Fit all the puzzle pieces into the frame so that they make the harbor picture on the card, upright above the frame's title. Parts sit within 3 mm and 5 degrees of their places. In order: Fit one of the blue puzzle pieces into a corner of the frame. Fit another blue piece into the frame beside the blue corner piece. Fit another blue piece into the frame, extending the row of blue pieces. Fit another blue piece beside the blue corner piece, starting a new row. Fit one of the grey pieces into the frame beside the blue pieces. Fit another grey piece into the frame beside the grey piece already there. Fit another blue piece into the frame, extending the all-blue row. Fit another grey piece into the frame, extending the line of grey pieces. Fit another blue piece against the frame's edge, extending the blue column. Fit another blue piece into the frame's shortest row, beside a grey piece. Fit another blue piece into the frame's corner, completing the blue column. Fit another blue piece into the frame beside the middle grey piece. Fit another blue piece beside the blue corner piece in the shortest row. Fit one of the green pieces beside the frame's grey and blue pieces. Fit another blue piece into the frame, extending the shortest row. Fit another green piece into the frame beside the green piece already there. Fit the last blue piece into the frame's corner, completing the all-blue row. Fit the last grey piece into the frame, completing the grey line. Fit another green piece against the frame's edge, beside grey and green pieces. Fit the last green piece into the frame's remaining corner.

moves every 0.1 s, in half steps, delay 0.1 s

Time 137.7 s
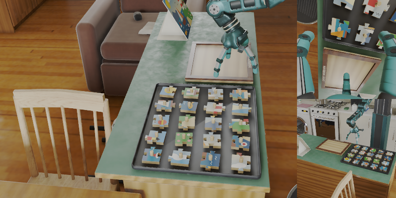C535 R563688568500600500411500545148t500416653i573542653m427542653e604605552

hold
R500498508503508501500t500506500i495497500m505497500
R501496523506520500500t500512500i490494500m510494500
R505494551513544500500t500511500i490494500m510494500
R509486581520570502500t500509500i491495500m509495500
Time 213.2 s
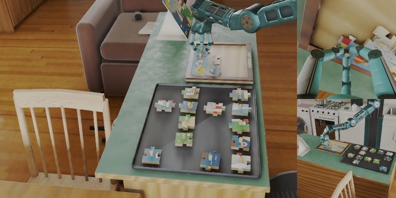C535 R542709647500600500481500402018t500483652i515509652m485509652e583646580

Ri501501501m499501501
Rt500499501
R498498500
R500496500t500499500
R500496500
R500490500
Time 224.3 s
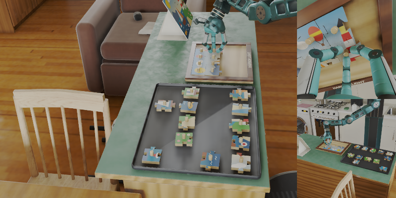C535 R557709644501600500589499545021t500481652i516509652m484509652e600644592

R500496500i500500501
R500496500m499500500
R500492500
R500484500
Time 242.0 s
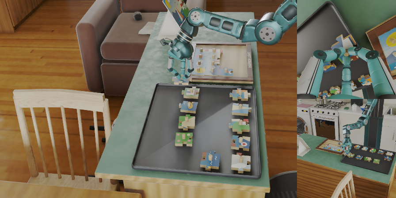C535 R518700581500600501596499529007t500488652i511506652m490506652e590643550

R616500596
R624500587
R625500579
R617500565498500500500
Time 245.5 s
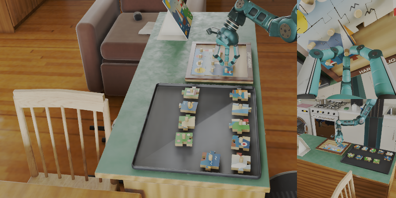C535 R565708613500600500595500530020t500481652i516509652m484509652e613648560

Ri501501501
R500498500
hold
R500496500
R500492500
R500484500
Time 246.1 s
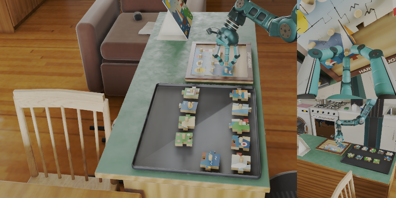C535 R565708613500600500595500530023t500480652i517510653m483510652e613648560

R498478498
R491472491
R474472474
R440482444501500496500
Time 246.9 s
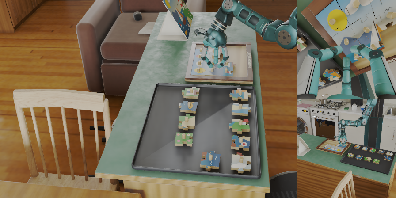C535 R548701596503600501595497530023t500480652i517510653m483510652e608650551

R413500371
R422498368497498504500
R430496367497498506500
R441498377497498506500
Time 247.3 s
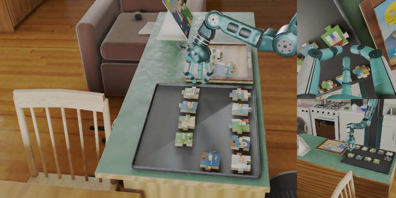C535 R530701568503600502595496530023t500480652i517510653m483510652e602651541

R455502400
R474508437497498504500
R489514470
R497516491
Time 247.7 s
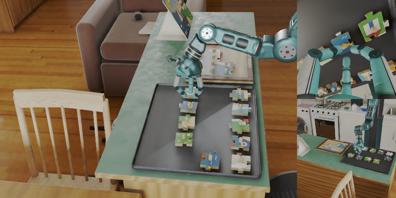C535 R520702547501600501595499531023t500480652i517510653m483510652e599651534

R500512500
R500506500
hold
hold
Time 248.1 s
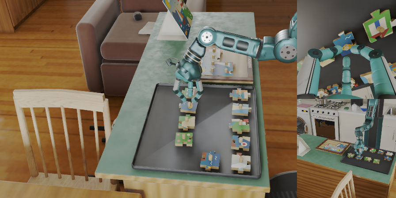C535 R519704546500600500595500531023t500480652i517510653m483510652e599651533

hold
R500512502
R500526502t500502501i498499500m502499501
R502530502t500501500i496498499m503499499
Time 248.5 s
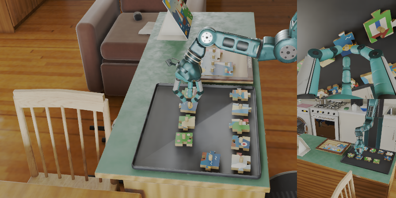C535 R519705545500600500595500531023t500480652i517510653m483510652e599651533

R500524500t500505498i492495496m507496497
R500514500t500504500i496498500m504498500
Ri497498501
Rt500502501m502499501
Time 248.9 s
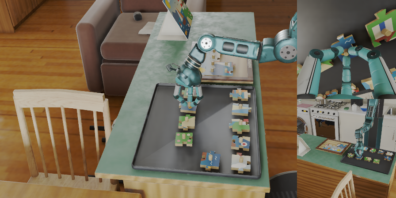C535 R519710546500600500595500531012t500484651i511507651m488507651e600651533

Rt500502500i500500501m501500500
Rt500503499i496498498m504497498
Rt500506497i492495495m508495495
Rt500507496i489494493m511494494
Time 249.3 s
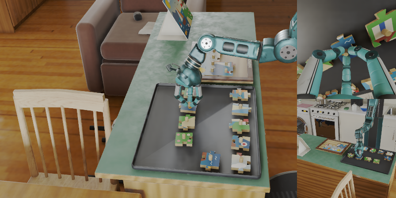C535 R519710546500600500595500531009t500486652i511506652m489506652e600651533

R500496500
R500484500i491495495
R502470500m509495495
R505458507
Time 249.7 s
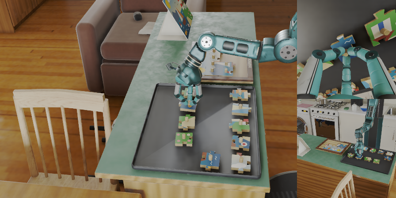C535 R519708546500600500595500531007t500487651i510506651m490506651e600651533

R513452520
R536464552503500496500
R563482585
R584494605501498496500
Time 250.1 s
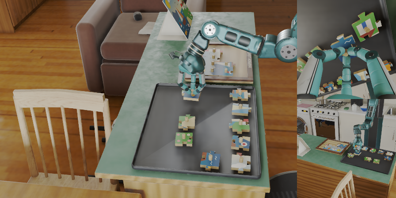C535 R525700553501600501595499531007t500487651i510506651m490506651e601652535

R598500611501498494500
R604500606501496494500
R610500599500496498500
R617500592500494500500
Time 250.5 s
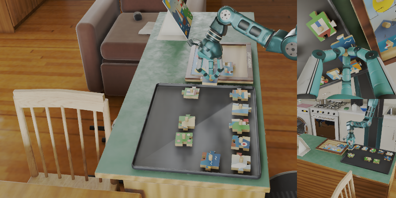C535 R546699576503600501594497533007t500487651i510506651m490506651e610654540

R620502582500492500500
R612502569498492502500
R597502554497494504500
R565508535500496502500
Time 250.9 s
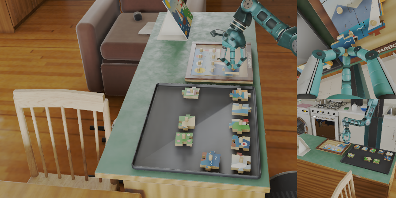C535 R570700592501600500593499538007t500487651i510506651m490506651e619655544

R534516518
R511520506
R502518500
hold
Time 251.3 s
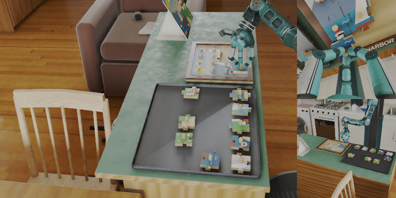C535 R577703596500600500592500539007t500487651i510506651m490506651e622655545

hold
R500500500t500507497i492495496m509494495
hold
R500500500500498500500
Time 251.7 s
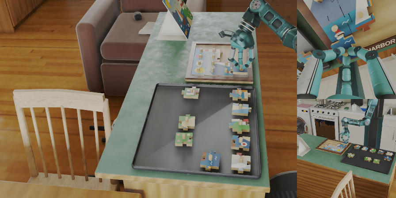C535 R577704596500600500592500539007t500487651i510506652m490506651e622655544

R500502500
R502504500500496500500
R502506500
R502508500
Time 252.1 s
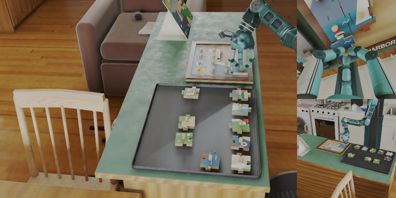C535 R577704596500600500591500541007t500487651i510506652m490506652e622655545

R500510500
R500512500
R500512500
R500512500
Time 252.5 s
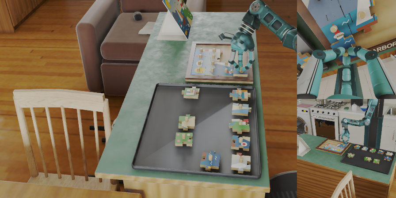C535 R577706596500600500591500541007t500487651i510506652m490506652e622655544

R500512500
R500508500
hold
hold
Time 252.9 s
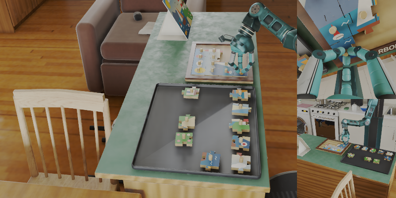C535 R577708596500600500591500541010t500486652i511506652m489507652e622655544

Rt500505498i495496497m506495497
Rt500501499i498499499m502499499
Rt500499500i501500500m499500500
Rt500499500i501501500m499501500
Rt500498500i502501500m498501500
Rt500498500i502501500m498501500
Rt500496500i503502500m497502500
Rt500497500i504502500m496502500
Ri504502500
Rt500499500
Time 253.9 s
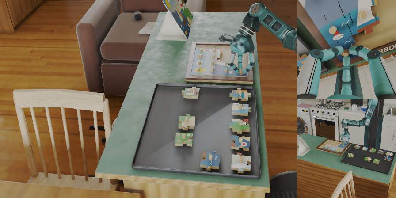C535 R577708596500600500591500541017t500482652i514508652m486508652e622655544

Rt500499501
Rm499501501
R500498500
R500496500
R500492500
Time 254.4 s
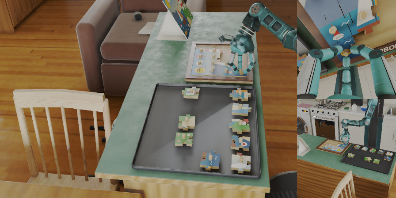C535 R577708596500600500591500541022t500481653i516510652m483510653e622655544

R500486500
R500480498
R497472491
R493470479
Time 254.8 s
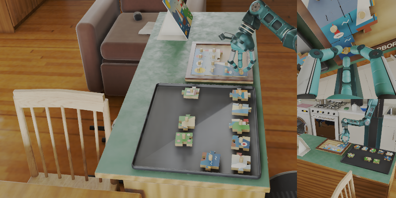C535 R577706596500600500591500541022t500481653i517510652m483510653e622655544

R482480447500498500500
R475494415500496500500
R475500393500494500500
R480500387500494500500
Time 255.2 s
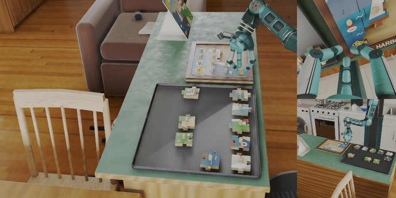C535 R574701586500600500591500542022t500481653i517510652m483510653e624657538

R484498396500494500500
R490498413498496502500
R495506442498496502500
R497512471
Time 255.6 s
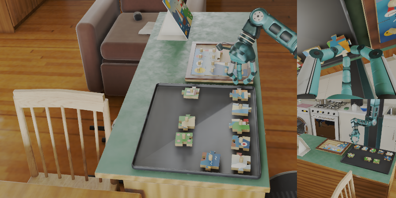C535 R570701564500600501589499546022t500481653i517510652m483510653e631658526

R498516489
R498514498
hold
hold
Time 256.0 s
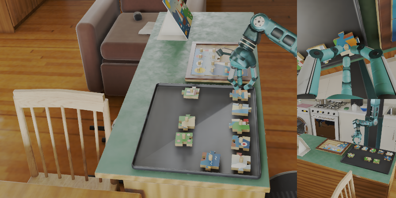C535 R570704560500600500588500547022t500481653i517510652m483510653e633658524

R502502500
R500514500
R500526500t500502500i498499501m502499500
R500528500t500504499i497498499m505497498
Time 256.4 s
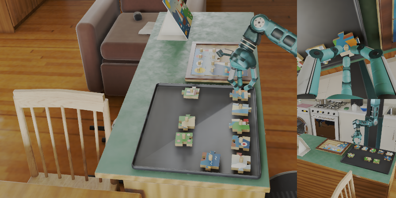C535 R570705560500600500588500547022t500481653i517510652m483510653e633658523

R500524500t500503500i499499500m503498500
R500514500t500505500i496497500m505497500
Rt500504500
Rt500504500i496498500m504498500
